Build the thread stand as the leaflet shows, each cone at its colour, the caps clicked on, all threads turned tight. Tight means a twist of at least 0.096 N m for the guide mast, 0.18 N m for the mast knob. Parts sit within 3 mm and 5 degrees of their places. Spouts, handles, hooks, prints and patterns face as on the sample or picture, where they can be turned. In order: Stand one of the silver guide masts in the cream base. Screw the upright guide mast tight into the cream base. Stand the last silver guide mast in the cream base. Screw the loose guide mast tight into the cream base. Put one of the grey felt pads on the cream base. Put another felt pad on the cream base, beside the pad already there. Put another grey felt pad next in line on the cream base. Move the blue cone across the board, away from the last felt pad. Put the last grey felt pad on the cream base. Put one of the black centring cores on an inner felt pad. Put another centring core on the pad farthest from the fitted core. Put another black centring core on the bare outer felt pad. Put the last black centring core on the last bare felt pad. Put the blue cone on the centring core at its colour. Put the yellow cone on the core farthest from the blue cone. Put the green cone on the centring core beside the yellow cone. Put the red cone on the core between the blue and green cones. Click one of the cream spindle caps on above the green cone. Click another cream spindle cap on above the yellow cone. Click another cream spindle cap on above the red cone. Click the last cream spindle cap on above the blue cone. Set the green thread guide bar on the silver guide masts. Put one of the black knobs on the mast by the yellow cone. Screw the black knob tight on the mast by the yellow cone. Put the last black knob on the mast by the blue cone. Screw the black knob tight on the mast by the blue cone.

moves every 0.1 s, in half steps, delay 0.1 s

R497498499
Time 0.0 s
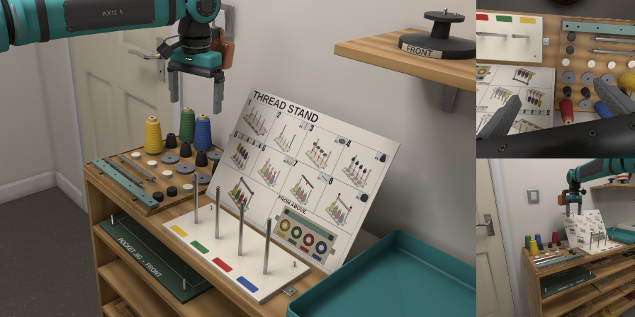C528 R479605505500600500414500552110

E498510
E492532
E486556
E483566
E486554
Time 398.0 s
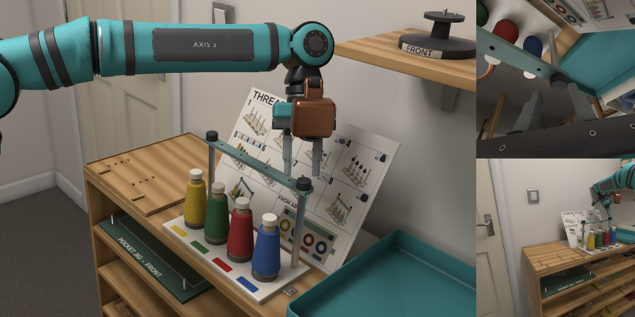C528 R532610439501590457600500502052

R393460474502444500540
R378464469502424500529
R376470468500410498500
R384472470501404498500
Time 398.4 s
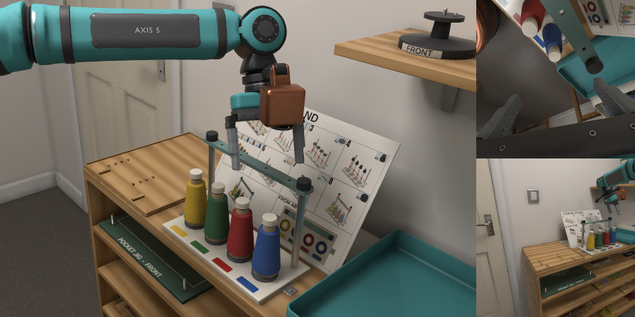C528 R514604434515590460593501536110

R407476476500400500500
R430478482502398501500
R456482486501396501500
R471484490501396502500
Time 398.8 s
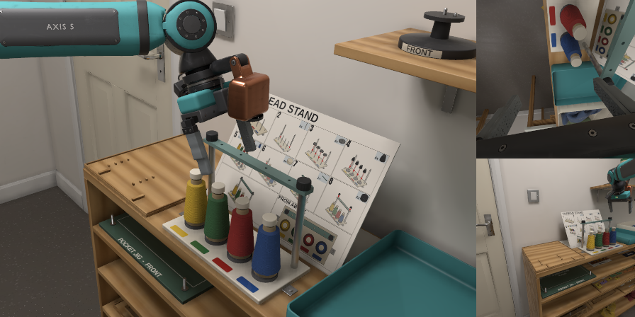C528 R499601430535591476556500583110

R482486492503396501500
R486488492501398502500
R488486492500398502500
R488486488500400502500
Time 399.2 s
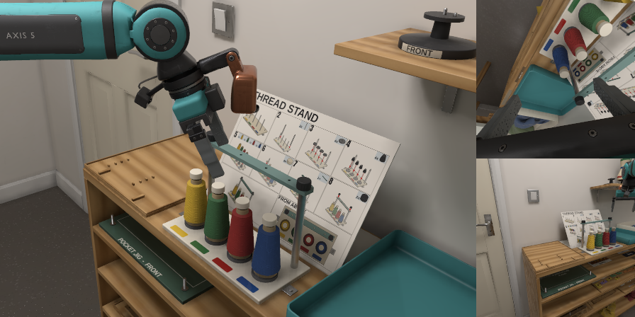C528 R496599429541591501496500600110

R484484484500406504500
R481482478498416506500
R480480476496436509500
R484482476495456509500
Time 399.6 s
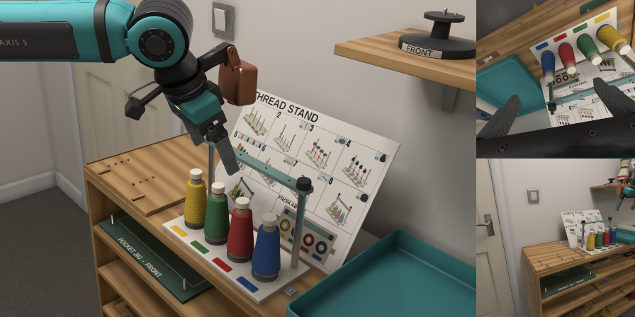C528 R493596426532592521444500583110

R486486482495476506500
hold
hold
hold
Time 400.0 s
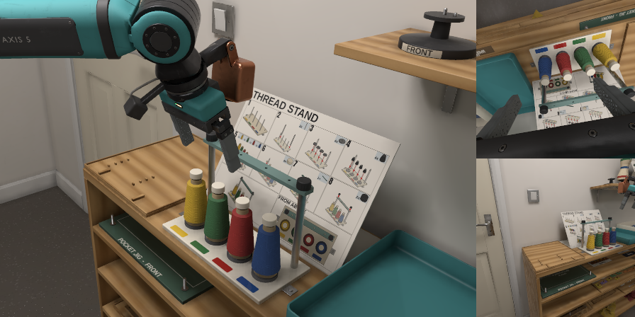C528 R492594424525594523433500574110

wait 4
R497500497
hold
hold
R497496500
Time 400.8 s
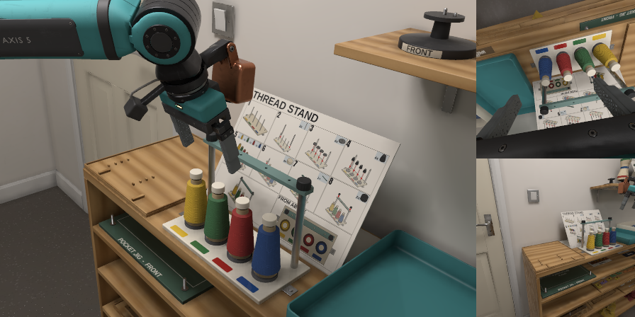C528 R492595423525594523433500574110

hold
hold
hold
hold
hold
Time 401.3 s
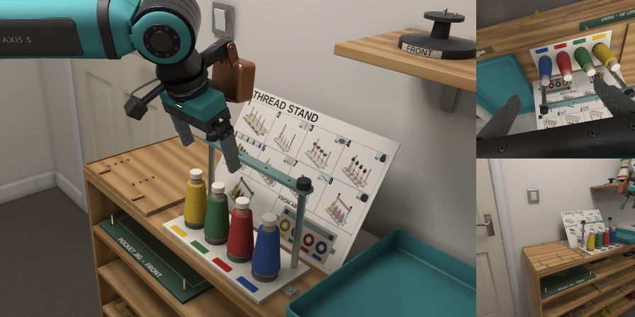C528 R492595423525594523433500574110

hold
hold
hold
hold
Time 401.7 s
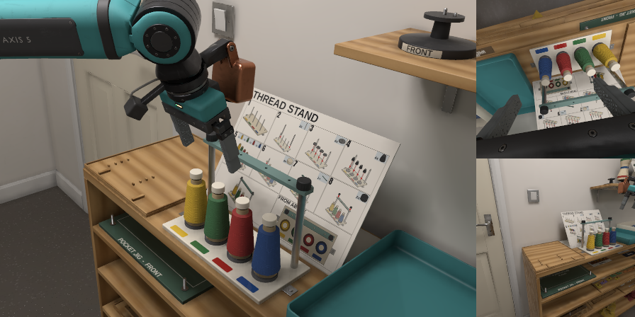C528 R492595423525594523433500574110

done
